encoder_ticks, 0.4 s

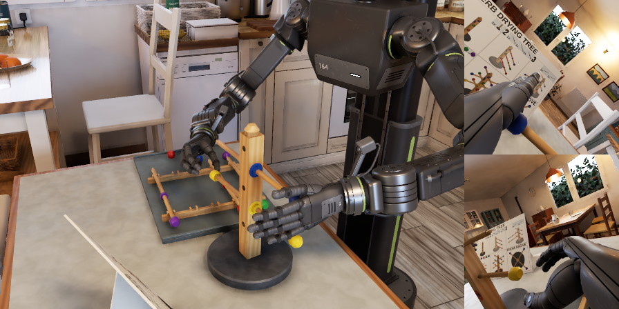R joints 35 21 -47 86 56 -17 50, 602 47 135, 11 93 -34, 98 -4 21, 40, tips 12 13 104, 20 65 105, 5 66 105, -8 34 52, -18 33 46. L joints 40 56 -36 73 136 -28 19, 659 333 229, 37 -93 -7, -92 -37 12, 24, tips 46 -87 62, 23 -120 81, 3 -127 88, -14 -119 85, -33 -103 72. Torso joints 699. Base. Camera 1090 821 611, -53 -73 -44, -81 59 0
2449,2282,1517,3028,2688,1854,2616,40,12,13,104,20,65,105,5,66,105,-8,34,52,-18,33,46,2505,2685,1635,2879,3599,1729,2260,24,46,-87,62,23,-120,81,3,-127,88,-14,-119,85,-33,-103,72,699,0,0,2048

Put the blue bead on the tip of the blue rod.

2485,2430,1457,3141,2700,1759,2542,41,12,13,104,20,66,105,5,66,105,-8,34,54,-18,33,49,2504,2684,1636,2878,3600,1728,2258,24,46,-87,62,23,-121,81,3,-130,85,-14,-121,82,-33,-103,72,699,0,0,2048
